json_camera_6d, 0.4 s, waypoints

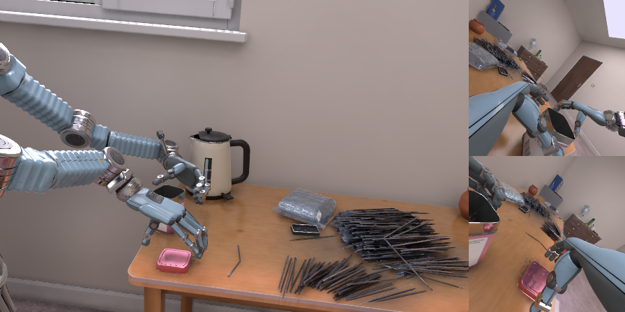R -147 213 988, -12 94 33, 99 14 -5, 108, tips 16 23 126, 25 155 127, 7 155 127, -11 156 122, -28 156 103. L -164 88 1164, -45 44 -77, -89 -21 40, 108, tips 16 -23 126, 25 -155 127, 6 -155 127, -11 -156 122, -28 -156 103. Camera 1287, 8 -94 -33
{"right": {"position": [-0.147, 0.213, 0.988], "rotation": [0.093, -0.316, 0.944, 0.989, 0.139, -0.051], "gripper": 0.108, "thumb": [0.016, 0.023, 0.126], "index": [0.025, 0.155, 0.127], "middle": [0.007, 0.155, 0.127], "ring": [-0.011, 0.156, 0.122], "little": [-0.028, 0.156, 0.103]}, "left": {"position": [-0.164, 0.088, 1.164], "rotation": [-0.013, -0.871, -0.492, -0.893, -0.212, 0.398], "gripper": 0.108, "thumb": [0.016, -0.023, 0.126], "index": [0.025, -0.155, 0.127], "middle": [0.006, -0.155, 0.127], "ring": [-0.011, -0.156, 0.122], "little": [-0.028, -0.156, 0.103]}}

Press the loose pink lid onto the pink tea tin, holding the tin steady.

{"right": {"position": [-0.148, 0.216, 0.989], "rotation": [0.093, -0.317, 0.944, 0.989, 0.139, -0.051], "gripper": 0.108, "thumb": [0.016, 0.023, 0.126], "index": [0.025, 0.155, 0.127], "middle": [0.007, 0.155, 0.127], "ring": [-0.011, 0.156, 0.122], "little": [-0.028, 0.156, 0.103]}, "left": {"position": [-0.166, 0.093, 1.164], "rotation": [-0.010, -0.867, -0.498, -0.893, -0.216, 0.396], "gripper": 0.108, "thumb": [0.016, -0.023, 0.126], "index": [0.025, -0.155, 0.127], "middle": [0.006, -0.155, 0.127], "ring": [-0.011, -0.156, 0.122], "little": [-0.028, -0.156, 0.103]}}
